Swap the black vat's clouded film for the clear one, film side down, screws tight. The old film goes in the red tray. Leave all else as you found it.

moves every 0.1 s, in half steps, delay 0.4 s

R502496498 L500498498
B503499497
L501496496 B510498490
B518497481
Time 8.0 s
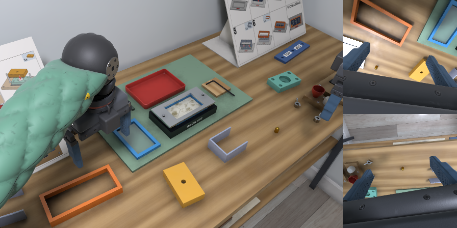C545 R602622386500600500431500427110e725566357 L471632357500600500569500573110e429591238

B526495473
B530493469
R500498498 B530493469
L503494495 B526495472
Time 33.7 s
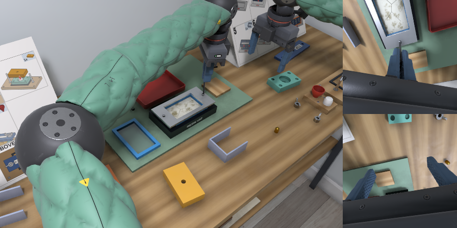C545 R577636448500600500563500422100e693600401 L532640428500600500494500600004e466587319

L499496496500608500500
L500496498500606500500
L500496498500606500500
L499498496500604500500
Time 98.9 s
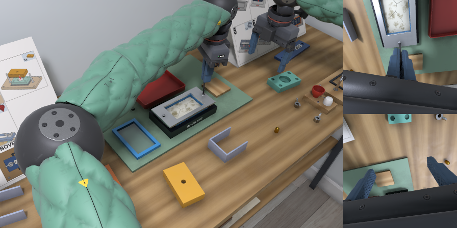C545 R577636447500600500563500422100e693600401 L532640429499600500464500593004e466587319

hold
L499506496
hold
hold
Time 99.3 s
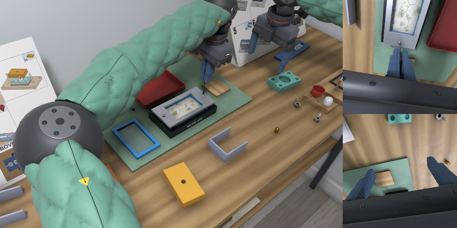C545 R577636447500600500563500422100e693600401 L532640428500600500439500579004e467585319

hold
L502504498
L502500498
hold
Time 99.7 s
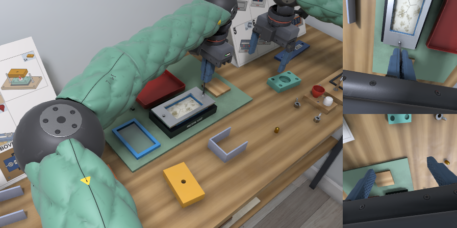C545 R577636447500600500563500422100e693600401 L532640428500600500438500578004e467585319

L501500496500496500500
L501500496500480500500
L501500496500462500500
L502500498500454500500
L502500498500452500500
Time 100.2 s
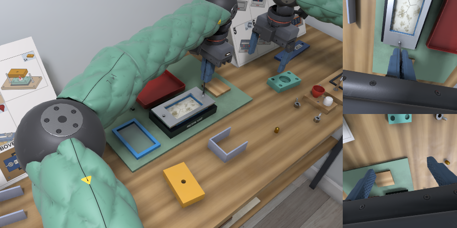C545 R577636448500600500563500422100e693600401 L532640429500600500437500578004e467585319

L502500498502450500500
L499500496502450500500
L499500496500452498500
L502500498500452498500
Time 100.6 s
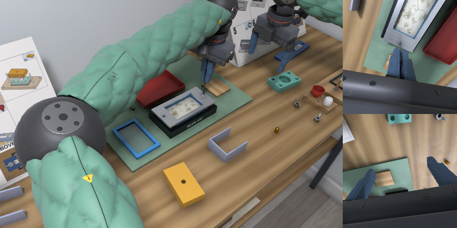C545 R577636448500600500563500422100e693600401 L532640429499600500418500558004e467583319

L502500498500450500500
L502500498500452500500
L502500498500452500500
L502500498500452500500
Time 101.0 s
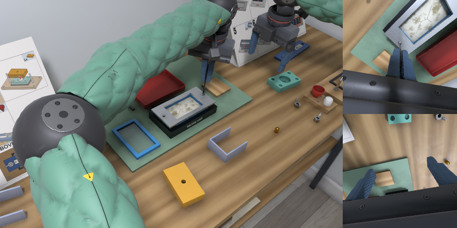C545 R577636448500600500563500422100e693600401 L532640428500600500403500524004e467582318

L502500498500450500500
L500500498500454500500
L499500496502472500500
L499502496
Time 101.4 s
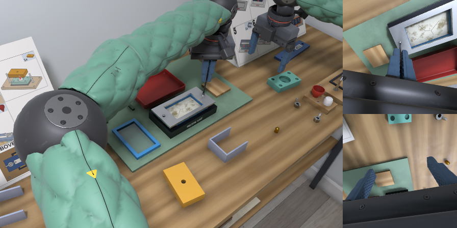C545 R577636448500600500563500422100e693600401 L532640429500600500401500488004e468580318

L500504498
L502506498
hold
hold
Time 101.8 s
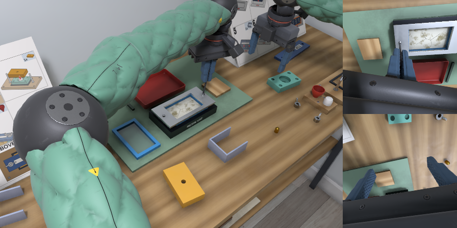C545 R577636448500600500563500422100e693600401 L532640429500600500408500462004e469578318

hold
L500506498500466500500
L500506498500432500500e519496510
L502506498500420500500
L502504498500420500500
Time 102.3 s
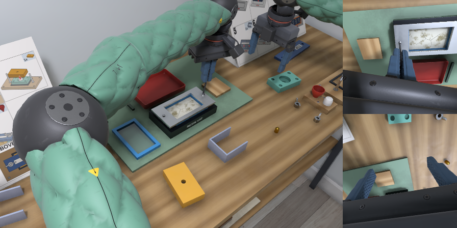C545 R577636447500600500563500422100e693600401 L532640429500600500408500462004e469578318

L500504498500420500500
L500502498500424500500
L499498496500452500500
L499492496500482500500
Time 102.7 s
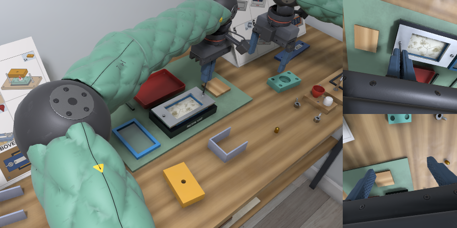C545 R577636447500600500563500422100e693600401 L532640429500600500430500429004e470575318

L499490496
L499492496502508500500
L499494496502548500500
L499496496500588500500
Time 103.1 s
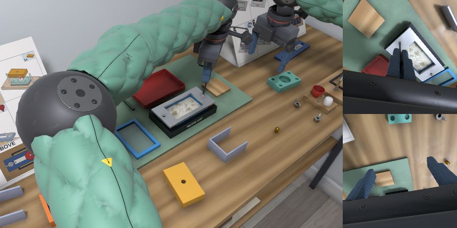C545 R577636448500600500563500422100e693600401 L532640429500600500473499404004e472571317

L501498496500608500500
L502498498500610500500
L499496496500612500500
L501498496500614500500
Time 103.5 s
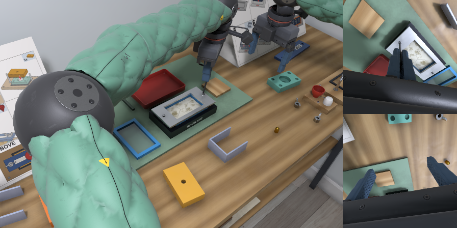C545 R577636448500600500563500422100e693600401 L532640429500600500460500408004e471572317

L499496496500610500500e507528513
L499498496500612500500
L500496498500608500500
L500498498500608500500
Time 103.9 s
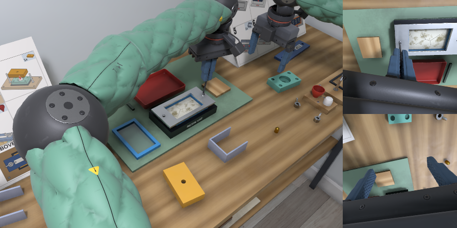C545 R577636448500600500563500422100e693600401 L532640429500600500405500469004e468578318

L499498496500608500500
L499498496500606500500
L499496496500608500500
L500496498500608500500
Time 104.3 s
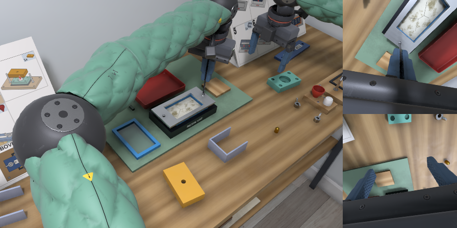C545 R577636447500600500563500422100e693600401 L532640428500600500413500549004e467582319

L500496498500606498500
L500498498500604500500
L499496496500606500500
L499496496500604500500
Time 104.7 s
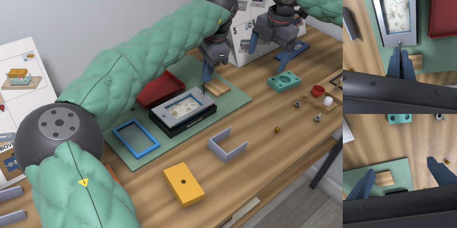C545 R577636448500600500563500422100e693600401 L531640428499600500477500597004e466587319

L500498498500604500500
L500498498500608500500
L500498498500586500500
L500498498500544500500
